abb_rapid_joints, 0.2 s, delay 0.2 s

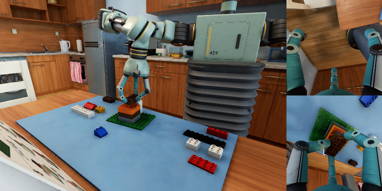R joints 106 57 -113 118 -122 103 -55, 425 -323 859, -2 -14 -99, -14 -98 14, 47, tips 0 -18 141, 37 11 145, -36 11 145. L joints 112 50 -96 95 -118 124 -87, 496 301 1010, 0 0 -100, 0 -100 0, 142, tips 0 82 147, 71 -41 147, -71 -41 147. Torso joints 276. Base. Camera 945 -98 1050, -90 -32 -31, -34 94 0
T_ROB_R: MoveAbsJ [106.3,56.7,-112.9,117.6,-121.8,102.8,-54.5], vmax, fine, tool0;
T_ROB_R: g_MoveTo 46.8;
T_ROB_R: Set_thumb [0.0,-18.0,140.6];
T_ROB_R: Set_index [36.6,11.2,145.0];
T_ROB_R: Set_middle [-36.3,11.2,145.0];
T_ROB_L: MoveAbsJ [112.0,49.8,-95.9,95.1,-118.0,123.7,-87.2], vmax, fine, tool0;
T_ROB_L: g_MoveTo 142.1;
T_ROB_L: Set_thumb [0.0,82.0,146.6];
T_ROB_L: Set_index [71.1,-41.1,146.5];
T_ROB_L: Set_middle [-71.1,-41.0,146.5];
Set_torso [275.6];
Set_base [0.0,0.0,0.0];

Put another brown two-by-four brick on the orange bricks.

T_ROB_R: MoveAbsJ [104.3,56.9,-112.8,117.6,-122.4,100.8,-53.4], vmax, fine, tool0;
T_ROB_R: g_MoveTo 31.6;
T_ROB_R: Set_thumb [0.0,-13.0,138.4];
T_ROB_R: Set_index [-0.4,4.1,131.0];
T_ROB_R: Set_middle [0.6,3.8,131.0];
Set_base [0.0,0.1,0.0];
